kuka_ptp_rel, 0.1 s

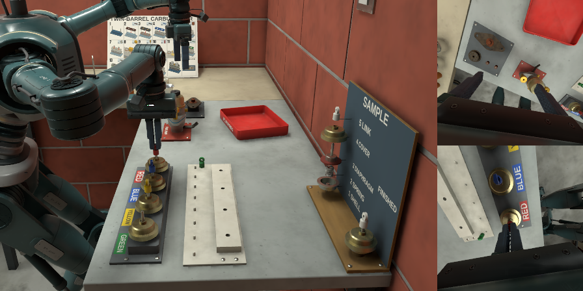R joints 95 75 -88 136 -85 93 -13, 311 -266 97, 1 0 -100, -96 26 -1, 4. L joints 109 31 -91 92 -73 98 -118, 464 121 205, 0 0 -100, 0 -100 0, 110. Torso joints 340. Base. Camera 186 -1189 504, 27 87 -41, 96 -29 0

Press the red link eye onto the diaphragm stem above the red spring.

R: PTP_REL {A1 1.30, A2 -0.11, A3 -0.49, A4 -0.03, A5 0.75, A6 0.28, A7 0.10}
R: GRIP(0.1)
L: PTP_REL {A1 0.02, A2 0.11, A3 0.02, A4 0.15, A5 0.01, A6 -0.02, A7 0.05}
